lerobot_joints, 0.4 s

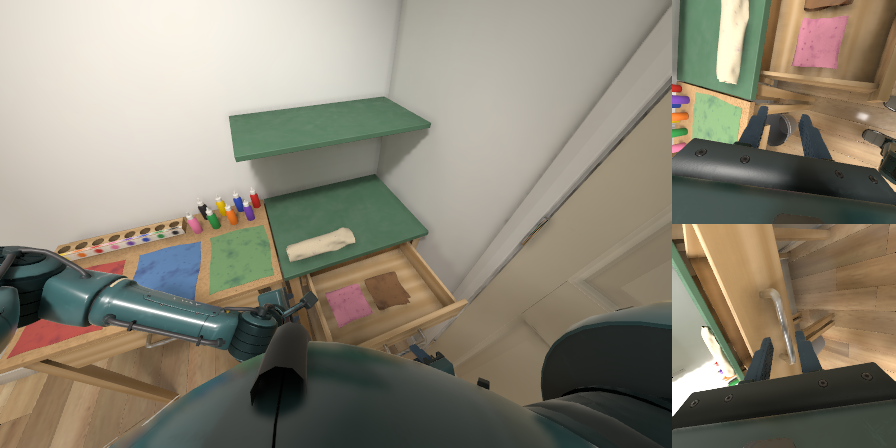R joints -16 57 -63 104 -64 -43 24, 245 -262 748, 76 13 -64, -63 -12 -77, 32. L joints 73 28 -121 122 15 -70 36, 371 53 894, 55 -19 -81, -83 -15 -53, 44. Torso joints 508. Base. Head -10 45. Camera 109 -14 1438, 70 -12 -71, -17 -98 0
{"right_j1.pos": -15.8, "right_j2.pos": 56.5, "right_j3.pos": -62.6, "right_j4.pos": 103.9, "right_j5.pos": -63.9, "right_j6.pos": -42.9, "right_j7.pos": 24.3, "right_grip.pos": 29, "left_j1.pos": 72.7, "left_j2.pos": 27.7, "left_j3.pos": -121.5, "left_j4.pos": 122.1, "left_j5.pos": 15.2, "left_j6.pos": -70.4, "left_j7.pos": 35.6, "left_grip.pos": 40, "t1.pos": 507.5, "forward.pos": 0.0, "left.pos": 0.0, "turn_left.pos": 0.0, "pan.pos": -10.0, "tilt.pos": 45.1}

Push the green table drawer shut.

{"right_j1.pos": -13.3, "right_j2.pos": 53.6, "right_j3.pos": -62.3, "right_j4.pos": 99.5, "right_j5.pos": -63.7, "right_j6.pos": -40.5, "right_j7.pos": 24.4, "right_grip.pos": 29, "left_j1.pos": 73.2, "left_j2.pos": 37.1, "left_j3.pos": -126.3, "left_j4.pos": 126.2, "left_j5.pos": 9.4, "left_j6.pos": -70.7, "left_j7.pos": 35.3, "left_grip.pos": 44, "t1.pos": 508.3, "forward.pos": -0.2, "left.pos": 0.0, "turn_left.pos": 0.0, "pan.pos": -10.1, "tilt.pos": 45.0}
